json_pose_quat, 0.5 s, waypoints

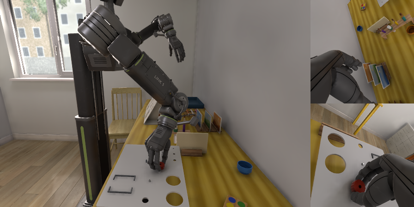R 407 -439 103, 0 1 -100, -46 -89 -1, 19, tips 13 23 104, 20 55 105, 5 54 105, -8 35 48, -18 34 43. L 403 102 439, 6 47 -88, -56 74 36, 81, tips 13 10 103, 18 -89 104, 3 -90 105, -11 -90 102, -24 -88 86. Base. Camera 472 -848 406, -19 95 -25, 98 19 0
{"right": {"position": [0.407, -0.439, 0.103], "rotation": [0.004, -0.971, 0.237, -0.001], "gripper": 0.019, "thumb": [0.013, 0.023, 0.104], "index": [0.020, 0.055, 0.105], "middle": [0.005, 0.054, 0.105], "ring": [-0.008, 0.035, 0.048], "little": [-0.018, 0.034, 0.043]}, "left": {"position": [0.403, 0.102, 0.439], "rotation": [0.102, -0.279, 0.928, 0.224], "gripper": 0.081, "thumb": [0.013, 0.010, 0.103], "index": [0.018, -0.089, 0.104], "middle": [0.003, -0.090, 0.105], "ring": [-0.011, -0.090, 0.102], "little": [-0.024, -0.088, 0.086]}, "base": [0.000, 0.000, 0.000]}

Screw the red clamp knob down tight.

{"right": {"position": [0.408, -0.440, 0.104], "rotation": [0.001, -0.929, 0.371, -0.001], "gripper": 0.024, "thumb": [0.013, 0.022, 0.105], "index": [0.020, 0.059, 0.105], "middle": [0.005, 0.057, 0.106], "ring": [-0.008, 0.034, 0.048], "little": [-0.018, 0.034, 0.044]}, "left": {"position": [0.402, 0.101, 0.440]}}
